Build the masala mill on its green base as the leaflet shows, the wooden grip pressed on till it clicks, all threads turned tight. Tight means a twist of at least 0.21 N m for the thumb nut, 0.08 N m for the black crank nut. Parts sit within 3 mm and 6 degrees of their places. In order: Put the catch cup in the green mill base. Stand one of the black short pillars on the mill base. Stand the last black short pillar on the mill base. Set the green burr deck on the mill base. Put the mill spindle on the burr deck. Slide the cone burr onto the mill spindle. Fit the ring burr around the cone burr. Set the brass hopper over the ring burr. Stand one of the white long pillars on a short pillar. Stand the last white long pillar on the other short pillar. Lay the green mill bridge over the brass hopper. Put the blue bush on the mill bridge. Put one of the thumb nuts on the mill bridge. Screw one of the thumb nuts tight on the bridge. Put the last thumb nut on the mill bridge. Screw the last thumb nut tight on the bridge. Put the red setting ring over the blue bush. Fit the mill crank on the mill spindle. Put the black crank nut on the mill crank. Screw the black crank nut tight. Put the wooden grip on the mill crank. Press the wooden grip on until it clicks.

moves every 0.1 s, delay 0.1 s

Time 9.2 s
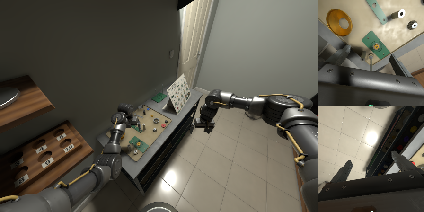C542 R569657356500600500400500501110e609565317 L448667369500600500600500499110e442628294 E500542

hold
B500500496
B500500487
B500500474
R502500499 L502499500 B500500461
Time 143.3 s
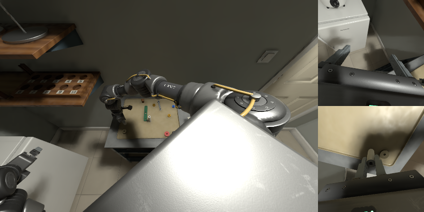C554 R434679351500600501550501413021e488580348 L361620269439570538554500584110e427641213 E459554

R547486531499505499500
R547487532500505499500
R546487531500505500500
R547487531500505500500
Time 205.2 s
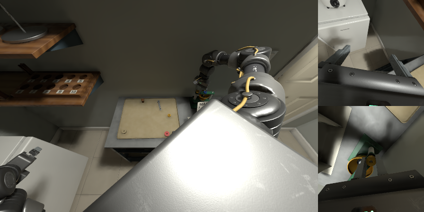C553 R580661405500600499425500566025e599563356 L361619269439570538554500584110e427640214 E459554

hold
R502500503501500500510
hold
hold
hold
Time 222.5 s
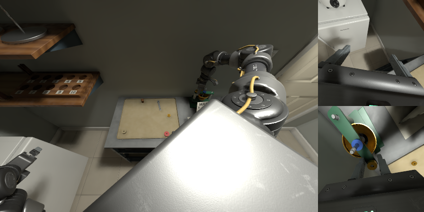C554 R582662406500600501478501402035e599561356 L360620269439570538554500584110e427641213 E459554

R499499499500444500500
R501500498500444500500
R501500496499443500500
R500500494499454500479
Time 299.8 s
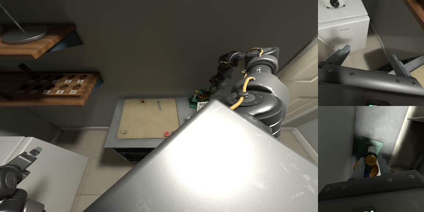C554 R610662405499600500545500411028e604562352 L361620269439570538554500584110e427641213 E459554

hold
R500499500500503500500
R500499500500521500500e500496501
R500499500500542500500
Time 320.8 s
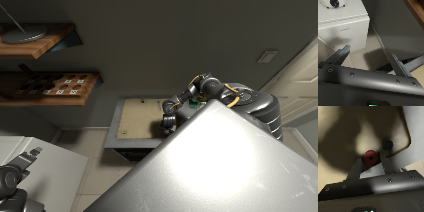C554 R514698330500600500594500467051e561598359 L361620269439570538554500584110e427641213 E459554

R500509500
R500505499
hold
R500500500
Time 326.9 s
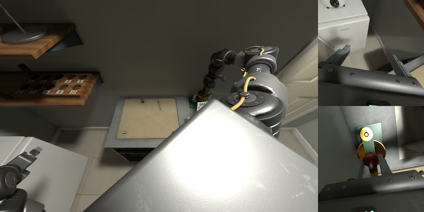C554 R594660406500600500501500400038e603561353 L361620269439570538554500584110e427641213 E459554

hold
R500500500500500500514
hold
hold
hold
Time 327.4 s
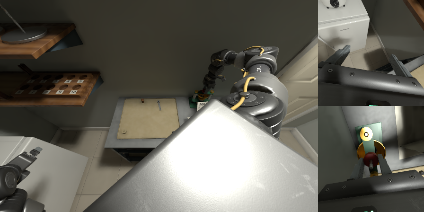C554 R594660406500600500501500400051e603561353 L361620269439570538554500584110e427641213 E459554

hold
R499495499
R499489499
R492478498500499500500
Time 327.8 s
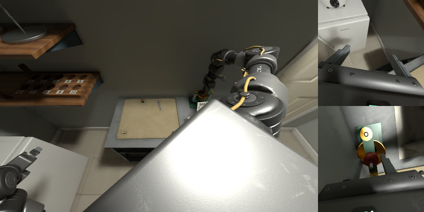C554 R594658406500600500501500400052e604560352 L361620269439570538554500584110e427641213 E459554

R482470496500497500500
R467476492500494500500
R454493490500492500500
R448512489500491500500e487504510
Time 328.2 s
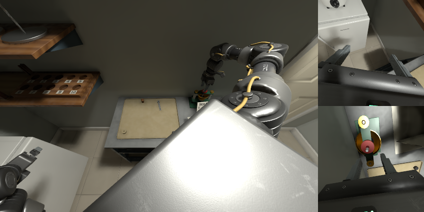C553 R583650404500600501508501400052e605557352 L361620269439569538554500584110e427641213 E459554

R448526489500490500500
R453534491500490500500
R457540490500490501500
R460543490500491501500
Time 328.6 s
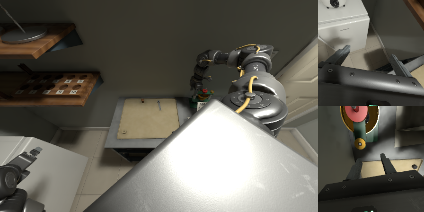C554 R564662400500600501522501402052e596563357 L361620269439570538554500584110e427640213 E459554

R462544491500491500500
R465543492500491500500
R468540493500492500500
R476532495500494500500
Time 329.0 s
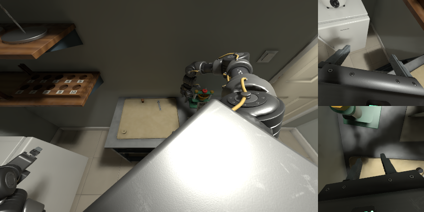C554 R550679396500600500533500406052e585574361 L361620269439570538554500584110e427641213 E459554

R484521497500496500500
R492511498
R497504498501499500500
hold
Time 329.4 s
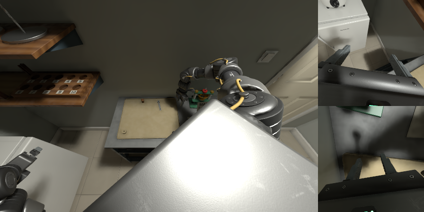C554 R545686395500600500537500407052e580578362 L361620269439570538554500584110e427641213 E459554

hold
hold
B500500502
B500500513
B500500531
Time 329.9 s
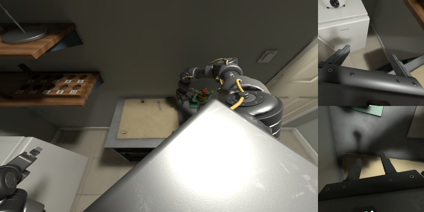C554 R545685395500600501537501407052e579578363 L361620269439570538554500584110e427641212 E459554

R498499500 L499500498 B500500549
R496499500500499500500 B500500560
L497501498 B500500562
B500500556
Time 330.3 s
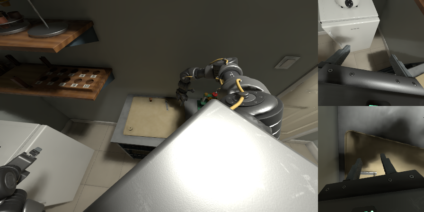C554 R545685396500600501538501407052e577578364 L361620269439570538554501584110e427641211 E459554

B500500542
R503500500 B500500524
L502499501
R504500500 L502499502
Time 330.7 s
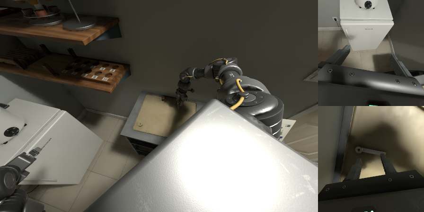C554 R545685396500600501538501407052e581578362 L361620269439570539554500584110e427641213 E459554

hold
R500500500
hold
R499500499500501500500
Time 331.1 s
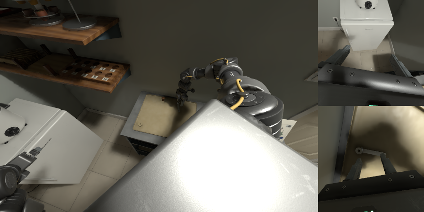C554 R545685396500600501538501407052e580578362 L360620269439570538554500584110e427640213 E459554

hold
hold
hold
hold
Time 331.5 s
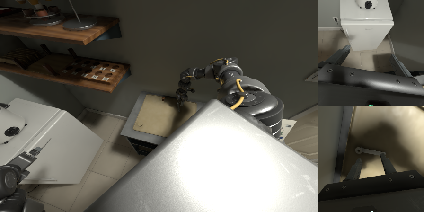C554 R545685395500600501537501407052e580578362 L360620269439570538554500584110e427640213 E459554

hold
R500497500500505500500
R500493502500512500500
R500488503500523500500
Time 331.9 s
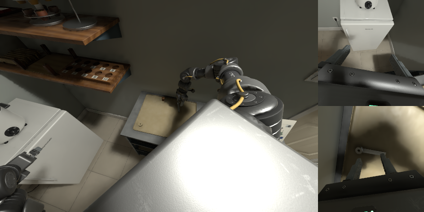C554 R545684396500600501530501405052e581577362 L361620269439570538554500584110e427640213 E459554

R500484505500531500497
R500483505500536500500
R500483506499537500500
R500485505499538500500
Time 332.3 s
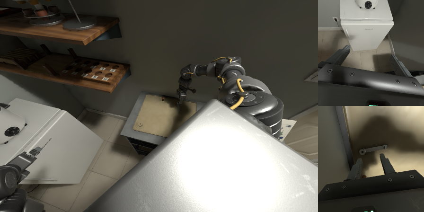C554 R545678398500600501485501401049e582576362 L360620269439570538554500584110e427640213 E459554

R500486506500538500500
R500488506500538500500
R500490507500538500500
R501493507500538500497
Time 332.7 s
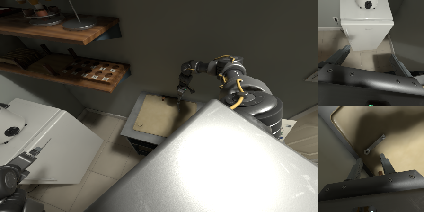C554 R545673400500600500437500422049e583575362 L360620269439570538554500584110e427640213 E459554

R500495507500538500500
R500498507500538500500e495501502
R499501508500538500500e493502502
R500505509500538500500
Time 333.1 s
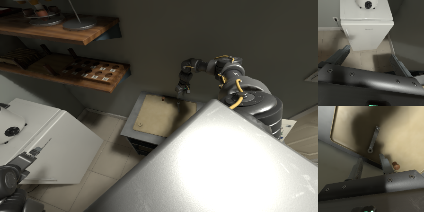C554 R545672403500600500407500464046e581576362 L360620269439570538554500584110e427641213 E459554

R500509508500536500500
R500509506500528500500
R500508505500519500500
R500508503500509500500
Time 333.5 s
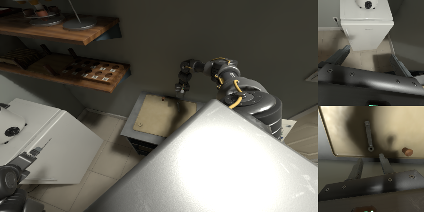C554 R545675406500600500400500503046e578580363 L361620269439570538554500584110e427641213 E459554

R500510500500503500500
R500516499
R500523500
R500527500
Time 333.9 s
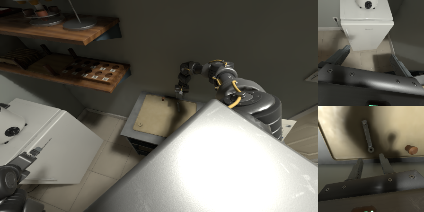C554 R545682406500600500400500506046e575583362 L360620269439570538554500584110e427641213 E459554

R500527500
R500521500
R500513500
R500506500
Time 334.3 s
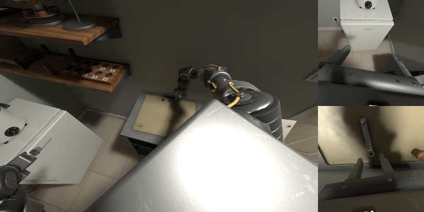C554 R545690406500600500400500506046e570588361 L361620269439570538554500584110e427641213 E459554

hold
hold
hold
R500502500
R500505499
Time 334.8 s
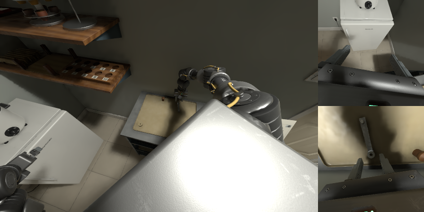C554 R545691406500600500400500506046e570589361 L360620269439570538554500584110e427641213 E459554

R499511499
R500515499
R500517499
R500516500
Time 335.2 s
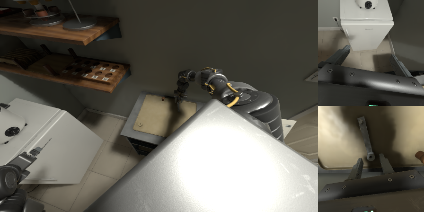C554 R546696406500600500400500506046e567592361 L361620269439570538554500584110e427641213 E459554

R499514500
R500509500
hold
R500501500
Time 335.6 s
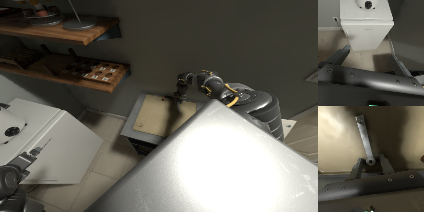C554 R545700406500600500400500506046e563595360 L361620269439570538554500584110e427641213 E459554

R500500500
R500500500500500500466
hold
hold
hold
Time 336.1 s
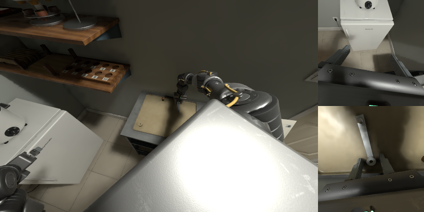C554 R545701406500600500400500506027e563595360 L361620269439570538554500584110e427641213 E459554

hold
hold
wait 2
R500496496
R500491491
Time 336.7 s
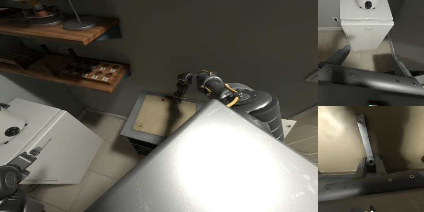C554 R545700406500600500400500506023e564594360 L361620269439570538554500584110e427641213 E459554

R501483483
R501475475e540480497
R501468469
R500465465
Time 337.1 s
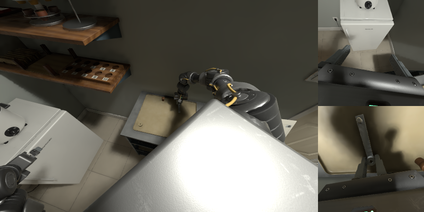C554 R545691397500600501400500506023e578588359 L360620269439569538554500584110e427641213 E459554

R500466466
R500470470
R500478477
R500486485
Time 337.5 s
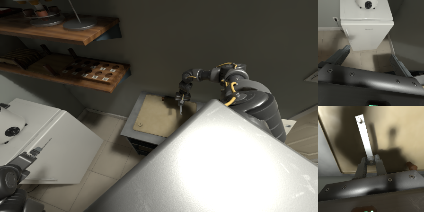C554 R545680385500600500400500506023e590580357 L360620269439570538554500584110e427641213 E459554

hold
R500498498
hold
hold
hold
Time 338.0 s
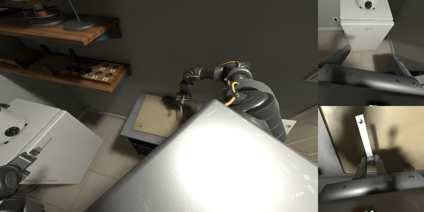C554 R545678384500600500400500506023e591579356 L361620269439570538554500584110e427641213 E459554

B500500496
B500500483
B500500466
R502500500 L501499501 B500500449
R503500500500500501500 L502499502 B500500438
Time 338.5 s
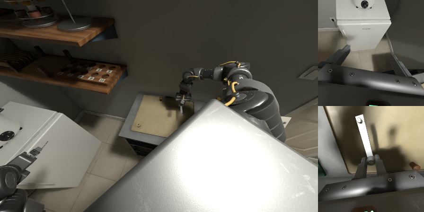C554 R546678384500600500400501506023e594579355 L361620269439570538554500584110e427641215 E459554

R503500500 B500500433
B500500433
R500499499 L500500499 B500500440
R499499499 B500500449
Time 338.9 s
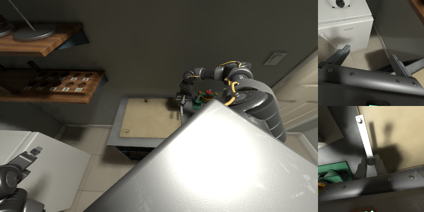C554 R546678383499600500400500506023e594579354 L360620270439569538554501584110e426640214 E459554

B500500464
R498500500 L499500499 B500500482
hold
R497499500 L498501498
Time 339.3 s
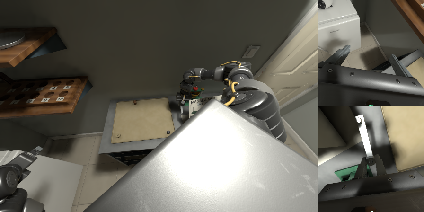C554 R545678383499600500400499506023e591579356 L360620269439569538554501584110e426640213 E459554

hold
L500500499
R501500500
hold
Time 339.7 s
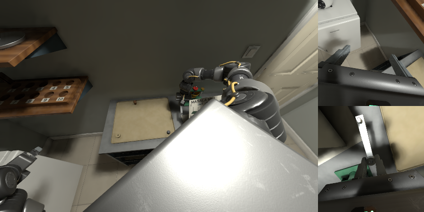C554 R545678384500600500400500506023e591579356 L361620269439570538554500584110e427641213 E459554

hold
hold
R500493500
R500485500
